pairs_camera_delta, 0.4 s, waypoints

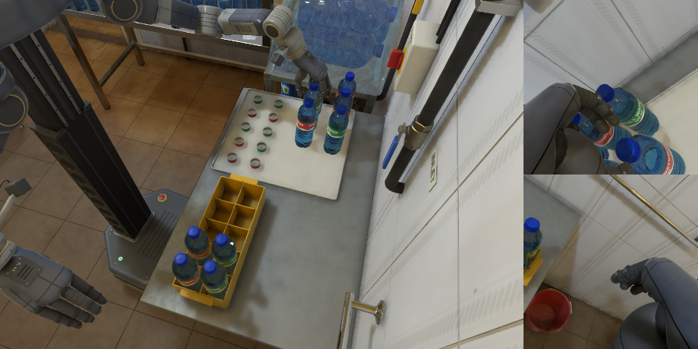R -342 208 631, 0 56 83, 92 33 -23, 96, tips 15 -12 123, 21 106 124, 4 106 125, -13 107 122, -28 104 102. L 149 -248 1078, 0 57 82, -95 -25 17, 43, tips 15 -18 125, 24 -76 126, 6 -76 125, -10 -40 66, -22 -39 59. Base. Camera 995, -1 -56 -83

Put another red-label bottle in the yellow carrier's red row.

R: position x=+0 y=+1 z=-1 rotation rx=+0.0 ry=+0.0 rz=+0.0 | L: position x=+2 y=-1 z=+3 rotation rx=+0.1 ry=+0.1 rz=-0.1 thumb thumb_x=+0 thumb_y=+1 thumb_z=+0 index index_x=+0 index_y=-1 index_z=+0 middle middle_x=+0 middle_y=+0 middle_z=+0 ring ring_x=+0 ring_y=+0 ring_z=+0 little little_x=+0 little_y=+0 little_z=+0 | base forward=+1 left=+0 turn_left=-0.1
